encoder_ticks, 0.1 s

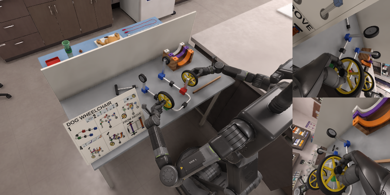R joints 40 40 -50 75 132 -44 23, 529 -104 158, -22 98 0, 90 20 -38, 20, tips 13 27 124, 24 64 126, 6 61 125, -10 41 58, -22 40 53. L joints 8 57 -17 104 101 -43 83, 458 228 162, 21 -98 1, -60 -12 79, 20, tips 15 -28 124, 23 -64 125, 6 -64 125, -9 -41 58, -21 -41 53. Torso joints 390. Base. Camera -42 749 1179, 47 -36 -81, -57 -82 3
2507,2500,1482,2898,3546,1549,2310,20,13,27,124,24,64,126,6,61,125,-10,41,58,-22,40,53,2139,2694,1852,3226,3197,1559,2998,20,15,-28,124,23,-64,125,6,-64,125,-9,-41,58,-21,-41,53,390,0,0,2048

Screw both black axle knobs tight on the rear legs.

2611,2531,1362,2901,3500,1513,2579,6,16,38,121,23,57,124,6,58,123,-10,42,57,-22,41,51,2030,2583,1969,3231,3208,1650,2668,6,15,-43,120,22,-59,124,6,-59,123,-10,-41,57,-21,-41,51,391,0,0,2048
